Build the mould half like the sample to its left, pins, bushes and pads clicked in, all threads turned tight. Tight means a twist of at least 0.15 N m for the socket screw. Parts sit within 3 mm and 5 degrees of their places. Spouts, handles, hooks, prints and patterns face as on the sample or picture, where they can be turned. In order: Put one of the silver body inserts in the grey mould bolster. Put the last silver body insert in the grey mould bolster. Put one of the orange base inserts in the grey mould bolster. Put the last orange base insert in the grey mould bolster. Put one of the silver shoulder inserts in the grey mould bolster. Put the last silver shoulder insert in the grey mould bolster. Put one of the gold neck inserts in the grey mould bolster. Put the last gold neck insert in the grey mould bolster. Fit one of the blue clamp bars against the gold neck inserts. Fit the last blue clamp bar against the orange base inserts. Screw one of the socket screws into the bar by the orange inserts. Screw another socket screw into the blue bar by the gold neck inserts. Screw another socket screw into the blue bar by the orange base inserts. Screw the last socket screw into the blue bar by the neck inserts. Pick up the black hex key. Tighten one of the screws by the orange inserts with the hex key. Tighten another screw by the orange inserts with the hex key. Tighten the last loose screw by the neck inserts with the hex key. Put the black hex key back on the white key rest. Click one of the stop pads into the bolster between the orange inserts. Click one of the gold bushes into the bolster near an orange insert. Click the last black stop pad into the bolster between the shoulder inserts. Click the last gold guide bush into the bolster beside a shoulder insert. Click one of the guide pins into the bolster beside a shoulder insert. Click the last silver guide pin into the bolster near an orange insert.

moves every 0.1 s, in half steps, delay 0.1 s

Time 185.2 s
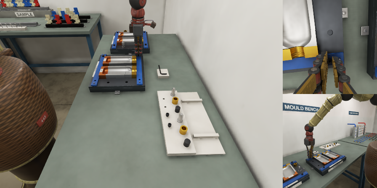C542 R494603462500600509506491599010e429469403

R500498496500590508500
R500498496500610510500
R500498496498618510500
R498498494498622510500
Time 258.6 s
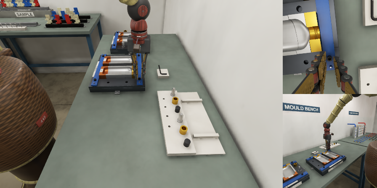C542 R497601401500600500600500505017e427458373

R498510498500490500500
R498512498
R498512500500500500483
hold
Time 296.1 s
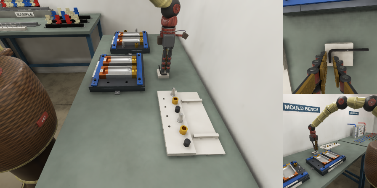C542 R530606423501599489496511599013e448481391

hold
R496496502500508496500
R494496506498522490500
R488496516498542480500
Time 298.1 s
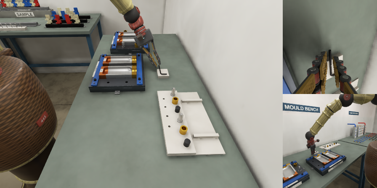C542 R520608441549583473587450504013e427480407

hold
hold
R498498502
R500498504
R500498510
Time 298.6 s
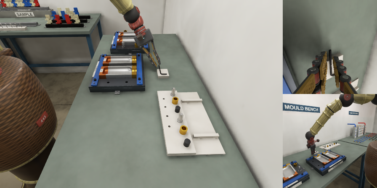C542 R520608442549583473587450504013e427481407

R500498512
R502502508
R504506502
R508512496
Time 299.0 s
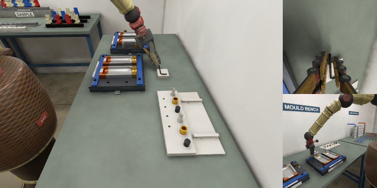C542 R520609444549583473587450504013e427482408

R508516492
R506514492
R504506494
R502500496
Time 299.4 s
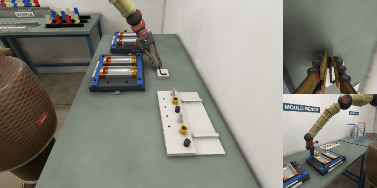C542 R523613443549583473587450504013e429486409

hold
R498496498
R498496498500500500487
hold
hold
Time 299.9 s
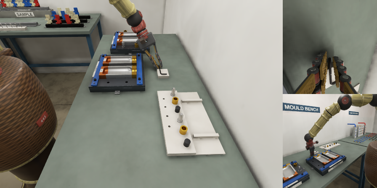C542 R523613443549583473587450504013e429486409

hold
hold
hold
hold
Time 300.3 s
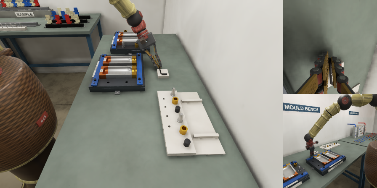C542 R523613443549583473587451504005e429486409

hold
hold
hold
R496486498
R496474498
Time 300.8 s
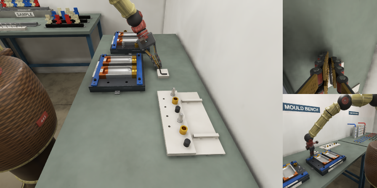C542 R523613443549583473587451504005e429485408

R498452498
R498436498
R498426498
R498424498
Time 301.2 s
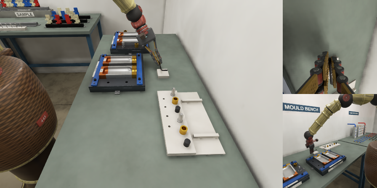C542 R523604443549583473587450504006e427478407

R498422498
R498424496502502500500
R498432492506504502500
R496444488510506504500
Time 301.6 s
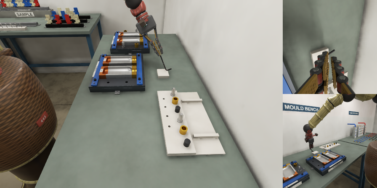C542 R523589442549583474587450503000e424468403

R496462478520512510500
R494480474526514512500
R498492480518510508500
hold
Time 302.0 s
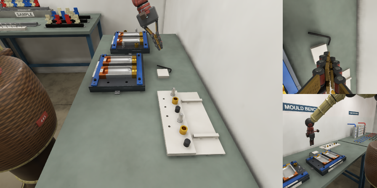C542 R522583439543588481589455492000e424462398

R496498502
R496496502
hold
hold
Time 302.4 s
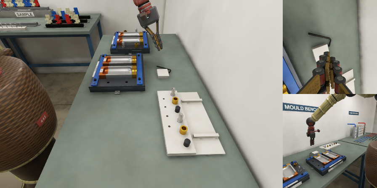C542 R522583439541589483589457489000e424462397

R500500498498492504516
R502504502496480510500
R508514506490462520500
R512520510488444530500
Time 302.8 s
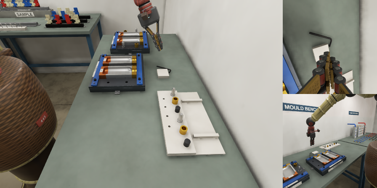C542 R523584439539591485592461498000e426463397

R516528512488430534500
R518528510490424536500
R516534510494418536500
R516542512498412536500
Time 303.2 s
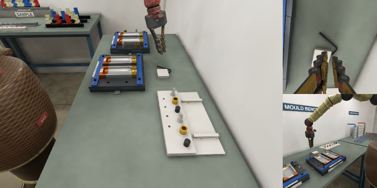C542 R527590442521597491588485546016e437471397

R514554512502416532500
R514564510504430526500
R508558506506450516500
R502540502504470508500
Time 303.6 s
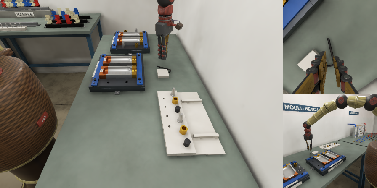C542 R530603444502600498553500585016e447487398

R498514500504486502500
R496500498502496500500
hold
hold
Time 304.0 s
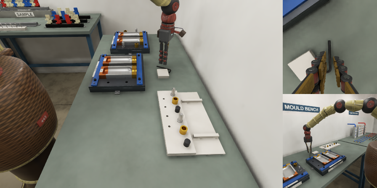C542 R531607445500600500545500589016e448489397

hold
R498498498
hold
hold
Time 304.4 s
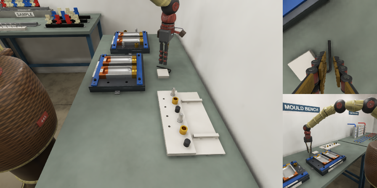C542 R531607445500600500545500589016e448489398

R498498498500500500497
R498504498
R498514498
R496520498
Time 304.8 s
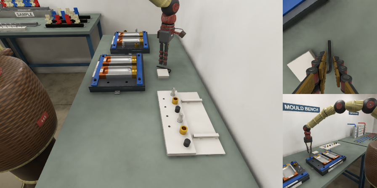C542 R531608445500600500545500589014e449490398

R496524498
R496524498
R498524498
R498518498
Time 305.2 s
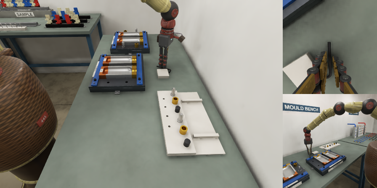C542 R531615445500600500545500589013e450494398

R498508498
R496502498
hold
hold
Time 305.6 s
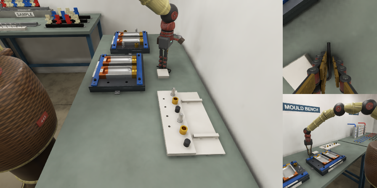C542 R531616445500600500545500589013e450495398

R496500498
R496500498500502500494
R496500498500502500494
R496498496500500500494
hold
R496498496500500500488
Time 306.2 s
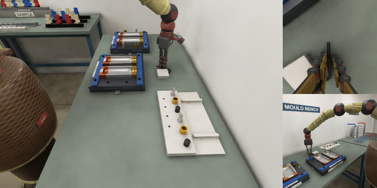C542 R531616445500600500546500589010e450495398

R496498498
hold
hold
hold
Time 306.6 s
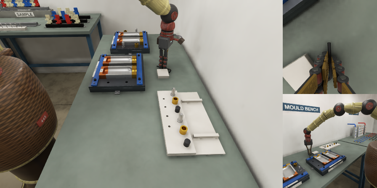C542 R531616445500600500546500589006e450495398

hold
R496488498
R496476498
R498452498
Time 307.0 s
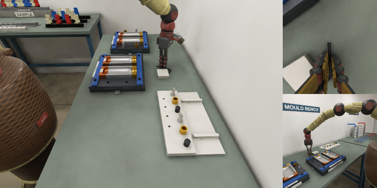C542 R531615445500600500546500589006e449494398

R498434498
R498426496500502500500
R496430496500506500500
R496446494500522502500
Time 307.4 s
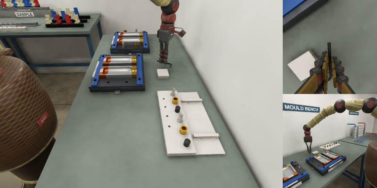C542 R531605445501600500546499589006e448488397

R496462490500540502500
R496482484500562500500
R494490480500580500500
R492496478498590500500
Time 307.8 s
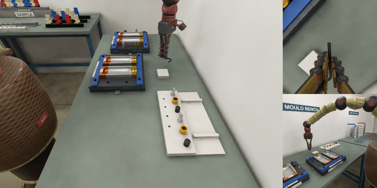C542 R531597443500600500568500573006e447482396

R494494476498594500500
R494494478498594500500
R494496476500594500500
R492498476500596500500
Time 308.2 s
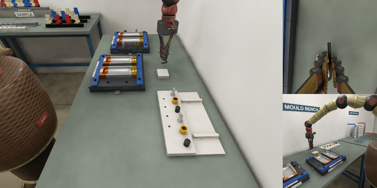C542 R530597439500600500600500509006e446479393

R492496478500596500500
R492494480498596500500
R492496478498596500500
R494496476498596500500
